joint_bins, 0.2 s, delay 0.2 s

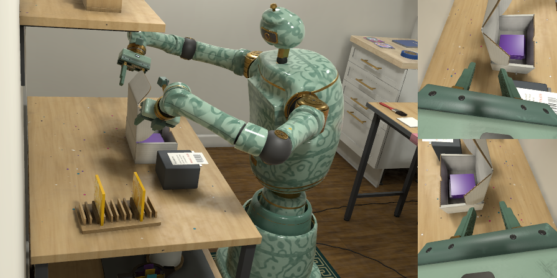R joints 101 47 -69 87 -90 80 -83, 621 -153 173, 22 70 -68, 95 1 31, 49. L joints 104 51 -75 89 -85 77 -83, 616 177 172, 23 -70 -68, -95 -2 -31, 49. Torso joints 204. Base. Camera 907 1595 828, -30 -85 -43, -95 27 13

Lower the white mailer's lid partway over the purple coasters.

132 118 124 118 127 135 130 128 129 119 126 119 129 133 130 127 128 128 128 128
